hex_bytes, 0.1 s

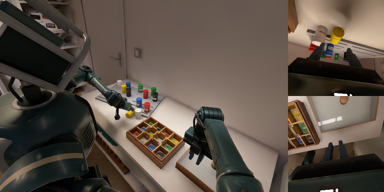R 207 488 332, 0 100 0, 70 0 -72, 20. L -99 572 755, 26 75 61, -92 0 39, 70. Base. Camera 1500, 1 53 85, 100 -2 0

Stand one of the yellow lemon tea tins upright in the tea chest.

800800800800800800D2382F80382D82F7D782D5CF800800800
